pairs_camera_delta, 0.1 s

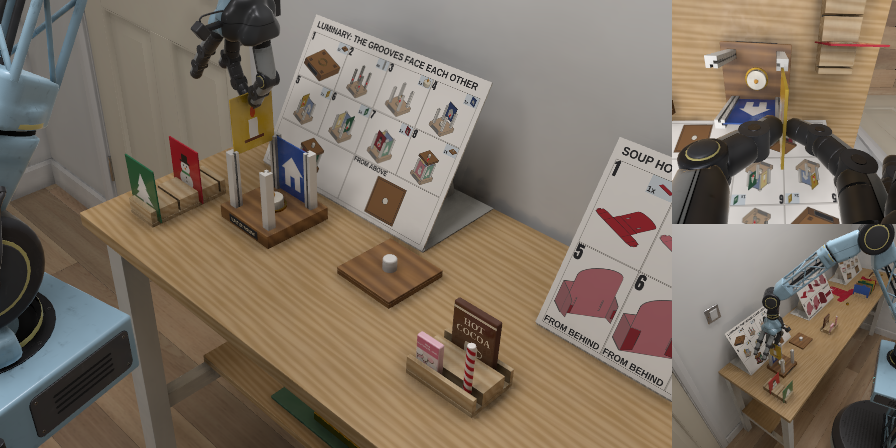R -144 -221 1459, -1 80 60, -66 -45 59, 0, tips 0 -13 176, 30 113 166, 0 10 178, -30 114 166. Camera 875, -1 -82 -57

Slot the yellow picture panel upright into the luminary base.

position x=+0 y=+12 z=+9 thumb thumb_x=+0 thumb_y=+2 thumb_z=-1 index index_x=+0 index_y=+0 index_z=+0 middle middle_x=+0 middle_y=-4 middle_z=-2 ring ring_x=+0 ring_y=+0 ring_z=-1
